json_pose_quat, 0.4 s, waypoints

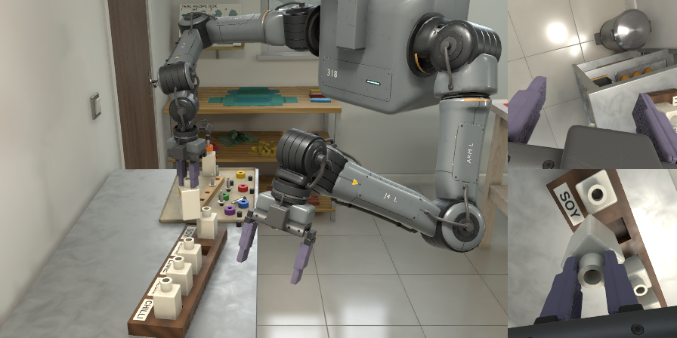R 362 -333 1084, 0 0 -100, -51 86 0, 26. L 490 220 1142, 33 1 -94, 50 -85 17, 94. Camera 967 874 1640, -52 -77 -36, -82 57 -1
{"right": {"position": [0.362, -0.333, 1.084], "rotation": [0.000, -0.264, 0.965, 0.001], "gripper": 0.026}, "left": {"position": [0.490, 0.220, 1.142], "rotation": [0.041, 0.948, 0.270, 0.163], "gripper": 0.094}}

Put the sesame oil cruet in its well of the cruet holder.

{"right": {"position": [0.368, -0.287, 1.053], "rotation": [0.002, -0.114, 0.993, 0.002], "gripper": 0.000}}
